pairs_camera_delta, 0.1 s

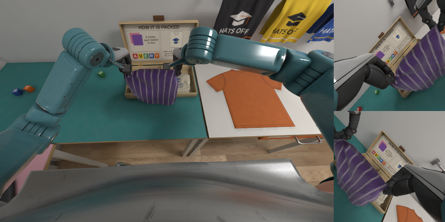R 44 -166 527, -3 43 90, -17 -89 42, 0, tips 15 41 126, 22 51 126, 5 52 127. L -162 -162 519, 1 40 92, -14 91 -40, 0, tips 16 -43 122, 20 -56 125, 4 -54 123. Base. Head -3 61. Camera 1420, 0 -49 -87

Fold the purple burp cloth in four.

R: position x=-1 y=-3 z=-2 rotation rx=+0.0 ry=+0.6 rz=-0.9 thumb thumb_x=+3 thumb_y=+22 thumb_z=-8 index index_x=-2 index_y=-15 index_z=-6 middle middle_x=+0 middle_y=-8 middle_z=-4 | L: position x=-1 y=+0 z=+3 rotation rx=+0.4 ry=+0.3 rz=-0.4 thumb thumb_x=+1 thumb_y=-10 thumb_z=-4 index index_x=+0 index_y=+10 index_z=-4 middle middle_x=+0 middle_y=+1 middle_z=+0 | base forward=+0 left=+0 turn_left=+0.0
